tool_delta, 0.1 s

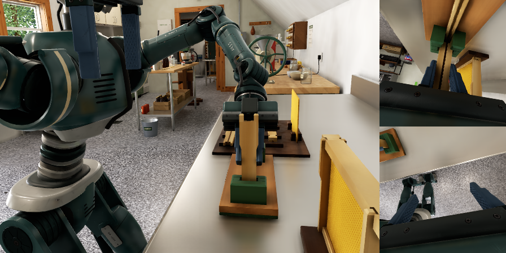R -95 18 408, -1 100 1, -22 0 -98, 110. L 106 217 585, -15 70 -70, 98 0 -21, 27. Base. Camera 1224, -1 25 97, 100 4 0

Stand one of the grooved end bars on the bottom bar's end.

R500500500 L504500504500500500490 B500500500
